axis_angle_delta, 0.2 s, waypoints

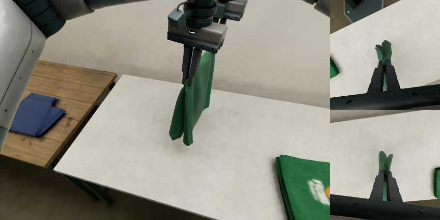R 721 -181 431, 2 1 -100, -50 -87 -2, 8. L 529 -71 431, 1 2 -100, 50 86 2, 8. Base. Head 0 48. Camera 137 -1 737, 67 0 -75, 0 -100 0

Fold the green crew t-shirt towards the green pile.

right position: -1.2 -1.8 0.2; rotation: 0.12 -0.05 -0.99 8.6; gripper: 0.7
left position: 0.7 0.8 0.1; rotation: 0.06 -0.05 -1.00 8.5; gripper: 0.7
